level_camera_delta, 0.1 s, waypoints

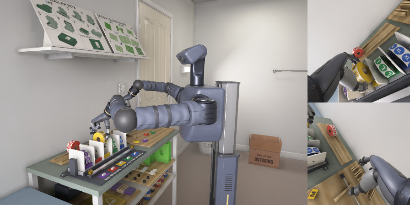R -212 299 1396, 0 100 0, -100 0 -1, 90, tips 15 -6 124, 24 99 126, 7 99 125, -10 40 66, -21 39 59. L -292 356 1076, -9 98 -15, 90 1 -45, 71, tips 15 -3 125, 24 -90 125, 6 -89 125, -10 -43 56, -22 -41 51. Base. Camera 492, 0 16 99, 100 0 0

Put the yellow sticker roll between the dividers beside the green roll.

R500500500500501499500t500500500i500501500m500500500r500500500l499500500 L503528500500500499485t501485500i500508501m500507499r500500500l501501502 B500500500
